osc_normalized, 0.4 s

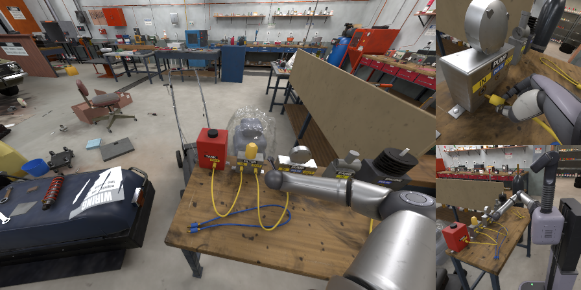R 472 -414 54, 54 -19 -82, -33 -94 0, 4, tips 13 27 104, 14 49 105, 5 38 53, -8 36 47. Base. Camera 134 -21 613, 75 -17 -64, -22 -98 0

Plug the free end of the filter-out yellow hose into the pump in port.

[0.019, -0.039, 0.003, -0.025, -0.049, 0.000, 1.00, 0.000, 0.000, 0.000, 0.000, 0.000, 0.000, 0.000, 0.000, 0.000, 0.000, 0.000, 0.000, 0.000, 0.000, 0.000]
